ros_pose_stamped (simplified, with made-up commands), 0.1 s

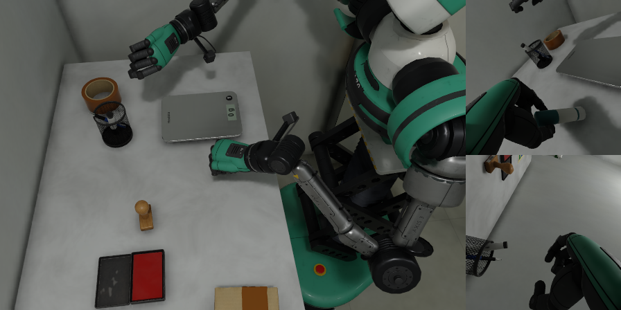R 637 -121 216, 94 -2 -34, 9 98 19, 20, tips 17 22 106, 17 71 108, 6 44 74, -10 40 66, -21 39 59. L 435 89 77, 16 -18 -97, -85 47 -23, 10, tips 16 -29 124, 15 -63 125, 7 -45 63, -10 -43 56, -22 -41 51. Camera 476 602 841, -7 -58 -81, -99 11 1
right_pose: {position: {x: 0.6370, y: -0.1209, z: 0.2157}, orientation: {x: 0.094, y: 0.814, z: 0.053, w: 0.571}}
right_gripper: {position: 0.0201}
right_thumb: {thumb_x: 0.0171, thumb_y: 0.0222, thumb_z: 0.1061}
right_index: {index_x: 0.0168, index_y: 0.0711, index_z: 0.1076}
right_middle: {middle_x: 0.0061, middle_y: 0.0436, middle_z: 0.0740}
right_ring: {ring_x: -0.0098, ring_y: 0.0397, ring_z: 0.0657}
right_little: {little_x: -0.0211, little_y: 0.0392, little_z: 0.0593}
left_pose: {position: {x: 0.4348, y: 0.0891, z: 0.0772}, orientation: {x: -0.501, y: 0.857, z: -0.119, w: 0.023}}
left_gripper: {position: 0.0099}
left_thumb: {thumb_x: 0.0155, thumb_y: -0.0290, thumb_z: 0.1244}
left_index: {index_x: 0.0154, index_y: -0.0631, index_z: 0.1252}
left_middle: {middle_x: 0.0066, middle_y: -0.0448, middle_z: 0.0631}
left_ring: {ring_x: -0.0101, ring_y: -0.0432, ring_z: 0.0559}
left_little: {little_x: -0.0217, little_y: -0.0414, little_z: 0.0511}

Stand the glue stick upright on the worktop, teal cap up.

right_pose: {position: {x: 0.6368, y: -0.1208, z: 0.2158}, orientation: {x: 0.094, y: 0.814, z: 0.053, w: 0.571}}
right_gripper: {position: 0.0202}
right_thumb: {thumb_x: 0.0170, thumb_y: 0.0220, thumb_z: 0.1062}
right_index: {index_x: 0.0168, index_y: 0.0711, index_z: 0.1075}
right_middle: {middle_x: 0.0061, middle_y: 0.0437, middle_z: 0.0737}
right_ring: {ring_x: -0.0099, ring_y: 0.0397, ring_z: 0.0657}
right_little: {little_x: -0.0212, little_y: 0.0388, little_z: 0.0595}
left_pose: {position: {x: 0.4331, y: 0.0796, z: 0.0852}, orientation: {x: -0.458, y: 0.881, z: -0.084, w: 0.086}}
left_gripper: {position: 0.0000}
left_thumb: {thumb_x: 0.0160, thumb_y: -0.0389, thumb_z: 0.1222}
left_index: {index_x: 0.0172, index_y: -0.0532, index_z: 0.1229}
left_middle: {middle_x: 0.0066, middle_y: -0.0449, middle_z: 0.0632}
left_ring: {ring_x: -0.0104, ring_y: -0.0426, ring_z: 0.0561}
left_little: {little_x: -0.0213, little_y: -0.0412, little_z: 0.0515}
